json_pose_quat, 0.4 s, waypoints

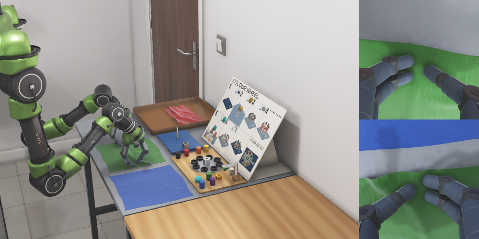R 466 -100 15, -1 0 -100, -100 5 1, 10, tips 0 -13 143, 12 14 145, -12 14 145. L 468 97 15, -1 0 -100, 100 2 -1, 13, tips 0 14 143, 12 -16 145, -12 -16 145. Base. Camera 14 -1817 972, 32 86 -40, 93 -36 -2
{"right": {"position": [0.466, -0.100, 0.015], "rotation": [0.003, 0.690, -0.723, -0.005], "gripper": 0.010, "thumb": [0.000, -0.013, 0.143], "index": [0.012, 0.014, 0.145], "middle": [-0.012, 0.014, 0.145]}, "left": {"position": [0.468, 0.097, 0.015], "rotation": [0.004, -0.699, -0.715, 0.005], "gripper": 0.013, "thumb": [0.000, 0.014, 0.143], "index": [0.012, -0.016, 0.145], "middle": [-0.012, -0.016, 0.145]}, "base": [0.000, 0.000, 0.000]}

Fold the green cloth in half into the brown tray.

{"right": {"position": [0.465, -0.101, 0.011], "rotation": [0.004, 0.691, -0.723, -0.006], "gripper": 0.013, "index": [0.012, 0.013, 0.145], "middle": [-0.012, 0.013, 0.145]}, "left": {"position": [0.468, 0.097, 0.012], "rotation": [0.006, -0.699, -0.715, 0.006], "gripper": 0.000, "thumb": [0.000, 0.004, 0.140], "index": [0.012, -0.008, 0.143], "middle": [-0.012, -0.007, 0.143]}}
